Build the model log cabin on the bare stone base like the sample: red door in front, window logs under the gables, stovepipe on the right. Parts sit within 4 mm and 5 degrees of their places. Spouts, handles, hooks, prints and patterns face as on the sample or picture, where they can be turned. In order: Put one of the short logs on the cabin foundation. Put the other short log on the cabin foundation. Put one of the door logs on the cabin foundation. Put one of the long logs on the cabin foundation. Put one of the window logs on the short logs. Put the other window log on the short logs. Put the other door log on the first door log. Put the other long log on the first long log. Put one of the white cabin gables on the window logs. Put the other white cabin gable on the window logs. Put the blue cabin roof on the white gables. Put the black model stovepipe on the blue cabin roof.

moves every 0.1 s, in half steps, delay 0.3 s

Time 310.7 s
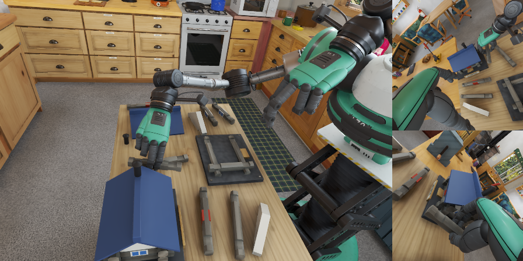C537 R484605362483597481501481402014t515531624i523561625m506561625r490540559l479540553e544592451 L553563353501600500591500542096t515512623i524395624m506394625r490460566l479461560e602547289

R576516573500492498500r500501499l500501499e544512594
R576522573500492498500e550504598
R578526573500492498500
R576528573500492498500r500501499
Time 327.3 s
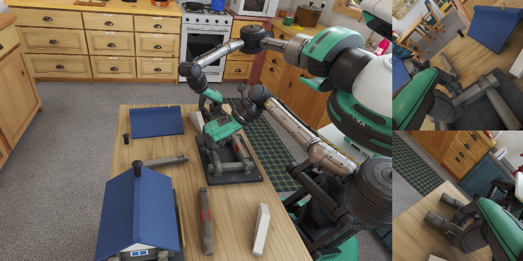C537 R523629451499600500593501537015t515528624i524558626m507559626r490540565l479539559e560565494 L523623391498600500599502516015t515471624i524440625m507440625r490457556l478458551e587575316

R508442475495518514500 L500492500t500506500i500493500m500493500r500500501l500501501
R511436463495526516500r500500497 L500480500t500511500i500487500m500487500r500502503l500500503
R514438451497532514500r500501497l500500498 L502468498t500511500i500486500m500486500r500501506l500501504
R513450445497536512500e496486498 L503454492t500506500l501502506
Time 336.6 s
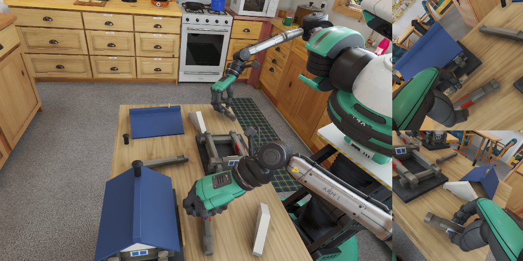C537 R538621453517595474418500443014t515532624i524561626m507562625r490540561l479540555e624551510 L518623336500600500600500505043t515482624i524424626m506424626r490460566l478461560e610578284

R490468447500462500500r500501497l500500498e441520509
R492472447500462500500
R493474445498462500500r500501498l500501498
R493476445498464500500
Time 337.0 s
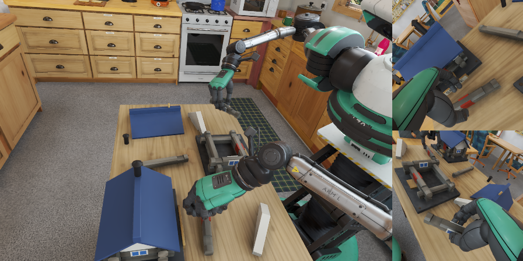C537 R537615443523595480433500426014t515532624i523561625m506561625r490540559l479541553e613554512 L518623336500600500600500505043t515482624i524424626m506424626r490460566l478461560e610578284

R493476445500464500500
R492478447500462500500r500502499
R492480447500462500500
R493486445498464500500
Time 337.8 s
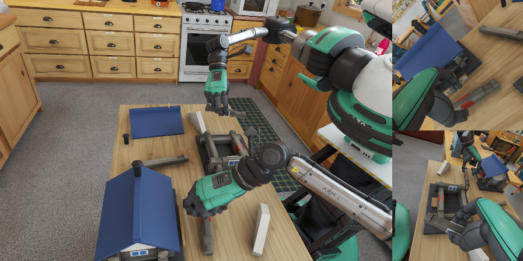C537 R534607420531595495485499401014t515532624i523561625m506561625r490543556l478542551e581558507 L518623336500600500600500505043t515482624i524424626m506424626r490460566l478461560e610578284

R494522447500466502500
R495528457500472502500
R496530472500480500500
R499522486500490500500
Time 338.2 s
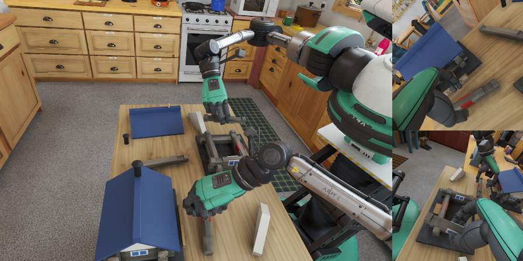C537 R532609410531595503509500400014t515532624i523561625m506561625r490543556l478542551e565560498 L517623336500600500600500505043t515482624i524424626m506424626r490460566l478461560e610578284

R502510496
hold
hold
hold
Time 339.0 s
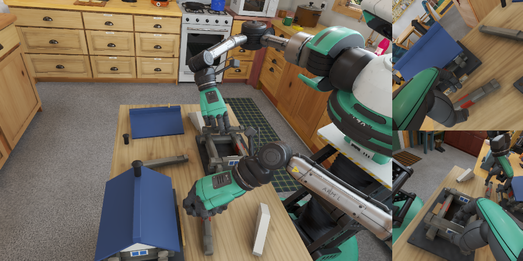C537 R532615407530595504518498402014t515532624i523561625m506561625r490543556l478542551e560562494 L518624335500600500600500505039t515480624i524427626m506427626r490460566l478461560e610578284

R500516502 L500522500t500496500i500506500m500505500
R500510500 L500516498m500504500
L500510500t500496500i500504500m500504500
Lt500496500i500505500m500505500
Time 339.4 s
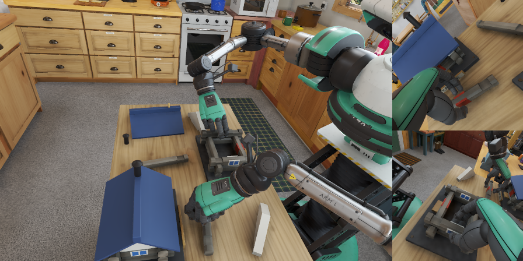C537 R532618407531595503518497402014t515532624i523561625m506561625r490543556l478542551e560562494 L518629335500600500600500505027t515476624i524434625m506433625r490460566l478461560e611580284

Rt500514496i500493498 Lt500496500i500505500m500505500
Lt500496500i500505500m500505500
Lt499500500m500505500
Lt500497499i500502499m500501499
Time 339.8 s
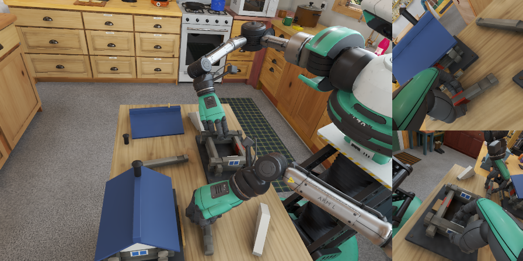C537 R532619407530595503518497402014t515532624i524561625m506561625r490543556l478542551e560562494 L518630335500600500600500505018t515472624i524439626m506438625r490460566l478461560e611580284

R502502500t500507498i499497499m500496499 Lt500491497i499503498m500502498r500500498l500500498
Rt501500500i499500500m500499500 Lt501484496i499505498m499504498r500500497l501500497
R500502500t500499500i500501500m500501500 Lt501485496i499507498m499506498
Rt500499500i500502500m500502500 Lm499507497r500500497l501499497
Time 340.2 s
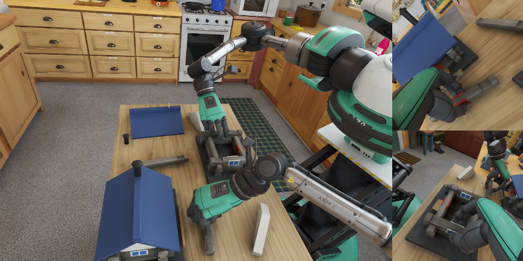C537 R532619407530595503518497402015t515531624i524561625m506562625r490543556l478542551e560563494 L518630335500600500600500505016t515471624i524440625m507440625r490460565l478461559e611580284

R500500500t500498500i500502500m500503500 Lr500500497
R502494500t500498500i500503500m500503500 Lm500507497l501500498
R502486500t500492500i500508500m500508500r500500503l500499501 L502492500t502487496r500500497l500500498
R500474500t500489500i500512500m500511500r500499504l501498505 L502480500
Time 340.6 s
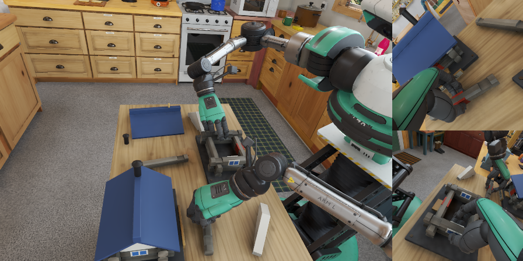C537 R532619407531595503518497402019t515529625i524564626m506564625r490543556l478542551e560563494 L518630335500600500600500505014t515470624i524441625m506440625r490460562l479460556e611580284

R494458496500498502500r500498507l500499504 L502464504r500499497l500500498
R483444491l500499503 L505450512
R464446477500496506500r500500503l500500502e472488476 L512438525500498500500r500499498l500499498
R439458463499494512500r500500502 L517426538
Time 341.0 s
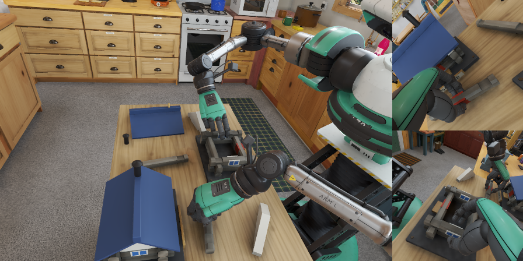C537 R531614406530595503519497402039t515520625i524574626m506574625r490541560l479540555e560562494 L518626336500600500600500505014t515470624i524441625m506440625r490460559l479460554e611579284

R422476451499492516500r500500502l500500502 L522422548500498498500e479466510
R414492447497492516500 L527422558500496498500i498508497r499499499l500499499e475462516
R412508447497492518500r500500502l500500502 L534438573500496500500e470472524
R414526447497492518500r500499501 L541466586500496498500e465488531
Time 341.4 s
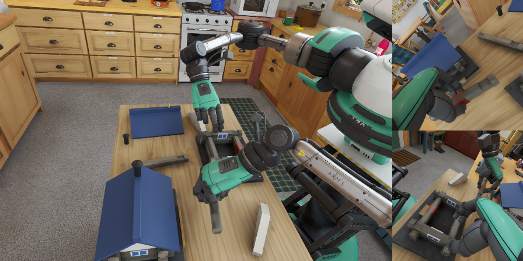C537 R517605398522598504524498403043t515518625i524576626m506576626r490541565l478540557e552560486 L522610344500600500600500507014t515470624i524441625m506440625r490459557l478459552e607574285

R414534447497492518500l501500501 L543486592500494498500r500499499e461494539
R416540449497492518500 L544496594500494498500
R425542456497492518500l501499501 L544498594500494500500
R437540463497494516500 L544498594500494500500
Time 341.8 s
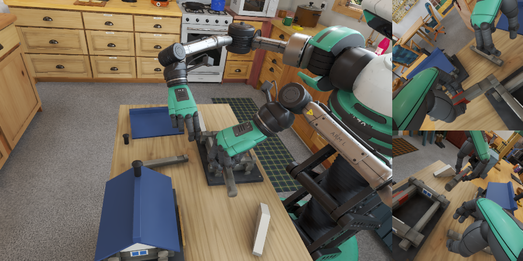C537 R501609388512599502529499404043t515518625i524576626m506576626r490540566l478540559e542561470 L529603360501600500599499511014t515470624i524441625m506440625r490458556l478459551e600570291

R452540472497496512500 L544504594500494500500
R467538481497498508500 L543510592500496500500
R481530490498498506500 L538518579500496498500
R492514495 L531526563e480506550
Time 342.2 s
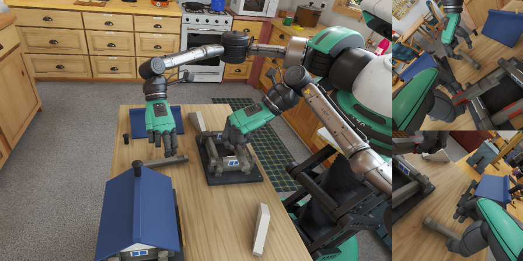C537 R486618379502600500533499406043t515518625i524576626m506576626r490540566l479539560e537565456 L540603382500600500599500516014t515470624i524441625m506440625r490458556l478459551e592571303

L520532544500498500500
R502500500 L512532525
L505524510
L502510502
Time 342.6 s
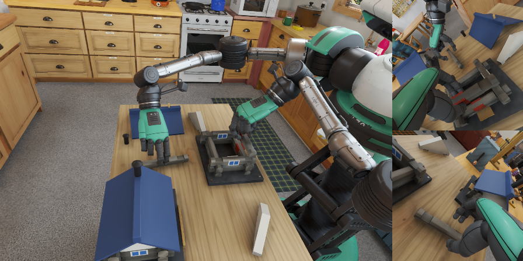C537 R484621378500600499534499406043t515518625i524576626m506576626r490540566l479539560e536567453 L545609394501600500598499517014t515470624i524441625m506440625r490458556l478459551e587573314

hold
hold
hold
R500508502502500500500t500504500i500496500m500497500 L500506500500498502500
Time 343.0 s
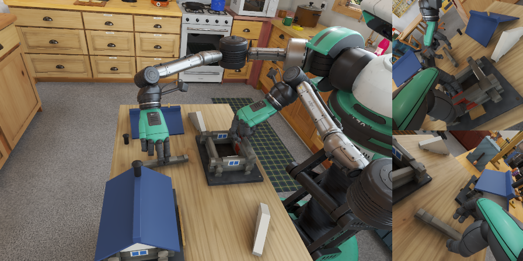C537 R484621378500600499534499406043t515518625i524576626m506576626r490540566l479539560e537567453 L546611395501600500598499517014t515470624i524441625m506440625r490458556l478459551e587574315

R502516502t500506500i500494500m500495500 L502514500500496502500
R502522500m500495500 L502520500
R500524500t500505500i500494500m500495500 L500520500
R500522500t500505500i500494500m500495500 L500516498
R502516500t500505500i500494500m500495500 L500510498
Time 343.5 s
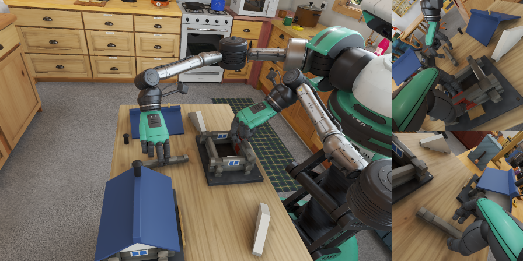C537 R484625378500600500534500406032t515523625i524570626m506571625r490540566l479539560e537568453 L546615395500600500598500519014t515470624i524441625m506440625r490457556l478459551e587575315

R502508500t500505500i500494500m500494500 L500504500
Rt500505500i500494500m500494500
Rt500505500i500494500m500494500
Rt500506500m500494500
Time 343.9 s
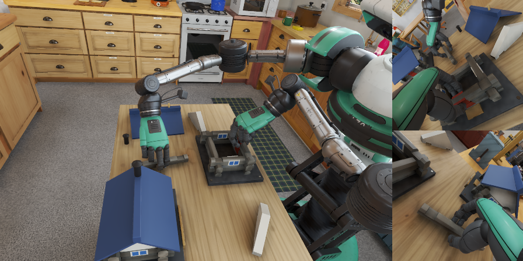C537 R485628379500600500534500406021t515528625i524564626m506565626r490540566l479539560e537570453 L545617395500600500598500519014t515470624i524441625m506440625r490457556l478459551e588577315

Rt500503499m500499499 L502500500t501490497i499505498m500505498
Rt500509497i499496498m500497498r500501499l500500499 Lt500496499i500502499m500502499
R500498500t501514495i498493497m500495497r500500497l500500497 L500502500t500501500i500499500m500499500
R500486500t501517495i498492497m500493497l501500497e500488502 Lt500501500i500499500m500498500
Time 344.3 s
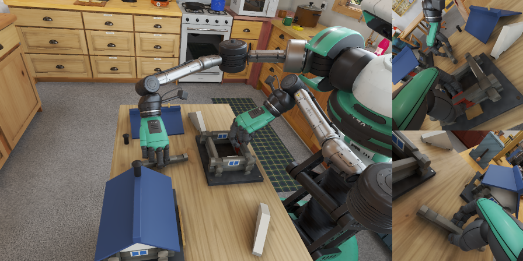C537 R485628378500600500534500406016t515530626i524560626m506561626r490540566l479539560e537570453 L546617395500600500598500519015t515470624i524441625m506440625r490457556l478459551e588577315

R502470500500504500500t502515495r500500497e499480510 L500500500t500502500i500498500m500498500
R512452501500514500500r500500497l501501497 L502496500t500502500i500497500m500497500
R520444506500526500500 L502492500t500505500i500493500m500493500r500501501l500501501
R527440508500534500500t502515496i499491497r500500497 L502480502t500510500i500487500m500488500r500503503l501502503
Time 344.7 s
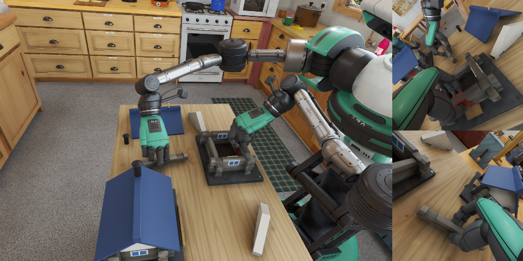C537 R485624379500600500532500405014t515531624i524560626m507561625r490540563l479539557e537567453 L545617395500600500598500519019t515473624i524439625m506438625r490457556l478459551e588577315

R529444508500536500500r500500497l500500498 L502468500t500513500i500485500m500485500r500502506l501502505
R531448509500538500500 L501454488500502502500t500509500e499476488
R531452509498538498500m499492497r499501497l500500498 L502446472500506500500t500504500i500494500r500500503e504472472
R532458507498538498500 L506448448500512500500r500500502l500500502e519476445
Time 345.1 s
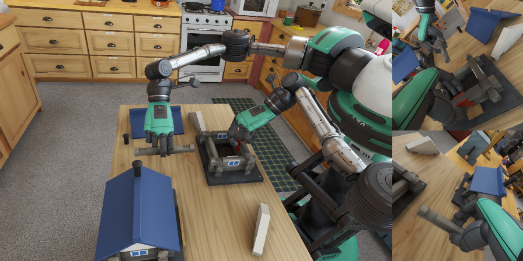C537 R490613380499600500508500400014t515531624i525560626m507561625r491540559l479540554e540562465 L546612395500600500598500519044t515483624i524425625m506425625r490460560l479461555e587576315

R530466506500538500500 L508458424500518500500r500500502
R530474506500538500500m499493497r500501499l500501499 L510474408500522500500r500500502l500500502
R531484509500540498500 L510490401500524500500r500500502
R531490509500540498500 L510502399500524498500r500500502l501500502
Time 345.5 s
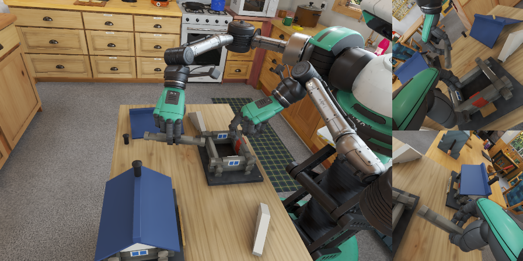C537 R497605382500600500481500402014t515531625i525560626m506561625r490541557l479540552e545558475 L547602382499600501600501509049t515485624i524421625m506421625r490460563l478461557e591571304

R531494509500538500500r500502499l500501499 L512510399498524498500r500500502e588504411
R531496509500538500500e516488521 L512512401500524500500e595500420
R531498509502538500500 L510512401500524500500e600500430
R530498506502540498500 L510514403500522500500e599500442
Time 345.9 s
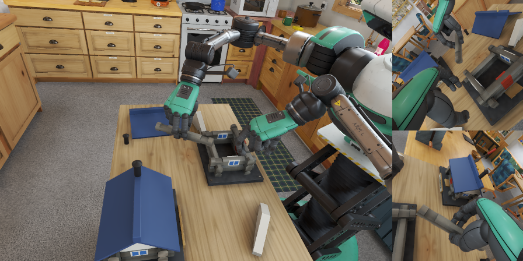C537 R502603383500600500457500410014t515531625i525560626m506561625r490542556l478541551e549556482 L548603363500600500600500493049t515485624i524421625m506421625r490460566l479461559e608572284

R529500508500540498500 L510516406500522500500e594498456
R531500509500538500500 L509524420500518498500e581500469
R531498509500538500500 L505526434500514500500
R531500509500538500500 L504530454500510500500
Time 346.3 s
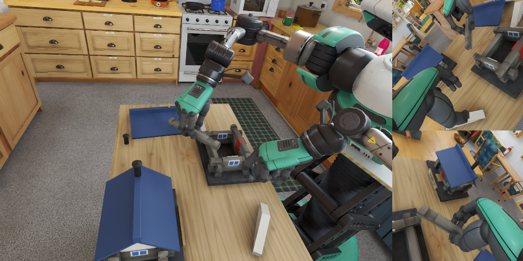C537 R509603385500600500433500425014t515531625i525560626m506561625r490543556l478542551e551555485 L551606343500600500597500477049t515485624i524421625m506421625r490460566l479461559e628572271

R529504508500540500500 L502530472500508500500
R529504508500540500500 L501518488
R532508507500538498500
R532516507500538498500 L500500500
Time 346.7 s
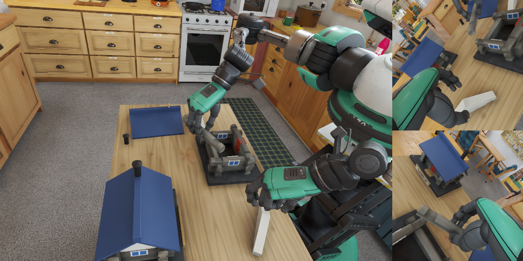C537 R516603387499600500413499450014t515531625i525560626m506561625r490543556l478542551e552554485 L552613332500600501595500468049t515485624i524421625m506421625r490460566l479461559e639573268

R529522508502536500500
R524528506502528500500
R516528503500520500500
R508518503
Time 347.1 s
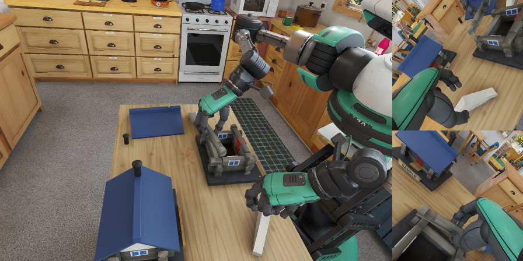C537 R522606389500600500404500472014t515531625i525560626m506561625r490543556l478542551e549555482 L551613332500600501595500468049t515485624i524421625m506421625r490460566l479461559e639573268

R504506502500504500500
hold
hold
R500506498502502500500
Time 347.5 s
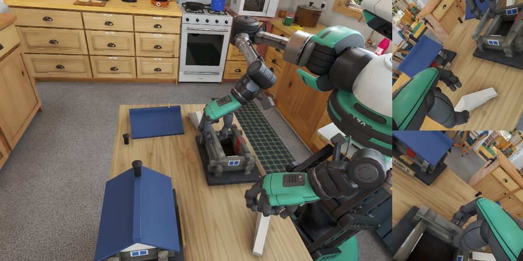C537 R524610389500600499402500481014t515531625i525560626m506561625r490543556l478542551e548556481 L551613332500600500595500468049t515485624i524421625m506421625r490460566l479461559e639573268

R502514498502504502500
R502518500
R502518500
R500516500
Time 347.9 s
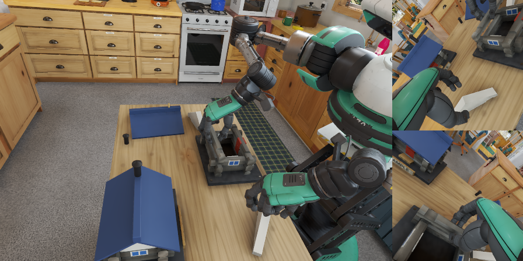C537 R524612389499600500401499483014t515531625i525560626m506561625r490543556l478542551e547556480 L551613332500600501595500468049t515485624i524421625m506421625r490460566l479461559e639573268

R500512500
hold
hold
R500502500t502512497i498494498m500495498
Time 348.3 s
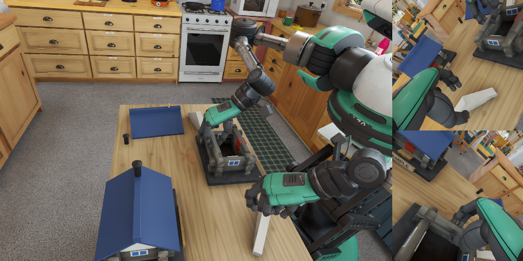C537 R524616389499600500401499483014t515531625i525560626m506561625r490543556l478542551e547558479 L551613332500600501595500468049t515485624i524421625m506421625r490460566l479461559e639573268

Rt501504499i499498499m500498499
Rt500499500i500501500m500501500
R500500500t500499500i501501500m500501500
R500498500t500498500i501502500m500502500
R500492500t500498500i500502500m500503500
R500480502t500495500i500507500m500506500r500499501l500499501
R500466506t500491500i499511500m500510500r500499502
R493452517502498500500t500486500i499515500m500514500r500498506l500499504
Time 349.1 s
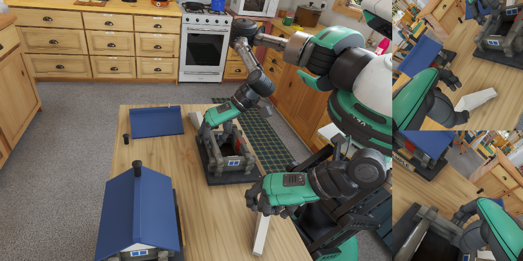C537 R524616389499600500401499483019t515528625i525562626m506563625r490543556l478542551e547558479 L551613332500600501595500468049t515485624i524421625m506421625r490460566l479461559e639573268

R485446533504494500500t500490500r500499504l501499504
R475452558506490500500l501499506
R467466580508486501500r500498503
R466482596510484501500r500498503l500499504
